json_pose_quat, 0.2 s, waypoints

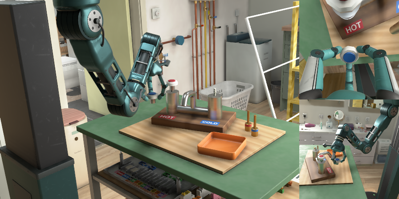R 475 151 150, 0 -1 -100, -58 -82 0, 44, tips 0 -30 152, 26 15 152, -26 15 152. Base. Camera -512 -925 631, 63 70 -32, 73 -68 -6
{"arm": {"position": [0.475, 0.151, 0.150], "rotation": [0.003, 0.953, -0.302, 0.002], "gripper": 0.044, "thumb": [0.000, -0.030, 0.152], "index": [0.026, 0.015, 0.152], "middle": [-0.026, 0.015, 0.152]}, "base": [0.000, 0.000, 0.000]}

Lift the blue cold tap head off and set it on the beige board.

{"arm": {"position": [0.449, 0.177, 0.107], "rotation": [0.000, 0.962, -0.273, 0.001], "gripper": 0.029, "thumb": [0.000, -0.006, 0.142], "index": [-0.002, -0.001, 0.136], "middle": [0.002, -0.002, 0.136]}}
